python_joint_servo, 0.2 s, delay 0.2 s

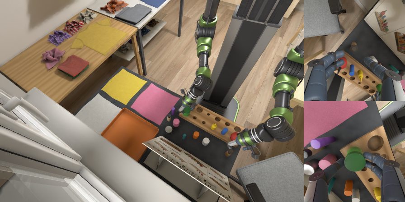R joints -18 -12 98 -35 -62 -120, 426 -166 72, 1 -1 -100, -85 52 -1, 40, tips 0 -28 145, 12 29 146, -12 29 147. L joints -2 9 90 34 -77 121, 560 140 163, 0 0 -100, 50 -87 1, 47, tips 0 33 146, 12 -32 146, -12 -32 147. Torso joints 730. Base. Camera 933 -79 1000, -43 -29 -85, -46 88 -7
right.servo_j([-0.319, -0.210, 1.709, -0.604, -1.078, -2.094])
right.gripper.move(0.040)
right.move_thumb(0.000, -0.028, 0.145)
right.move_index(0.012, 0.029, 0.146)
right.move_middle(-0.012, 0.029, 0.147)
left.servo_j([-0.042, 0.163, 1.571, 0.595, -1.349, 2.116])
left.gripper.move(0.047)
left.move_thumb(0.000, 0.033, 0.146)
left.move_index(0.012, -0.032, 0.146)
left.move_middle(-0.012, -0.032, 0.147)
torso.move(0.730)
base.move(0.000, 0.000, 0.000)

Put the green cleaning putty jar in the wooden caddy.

right.servo_j([-0.318, -0.205, 1.675, -0.613, -1.054, -2.076])
right.gripper.move(0.025)
right.move_thumb(0.000, -0.016, 0.142)
right.move_index(0.012, 0.019, 0.144)
right.move_middle(-0.012, 0.018, 0.144)
left.move_index(0.012, -0.031, 0.146)
left.move_middle(-0.012, -0.031, 0.147)
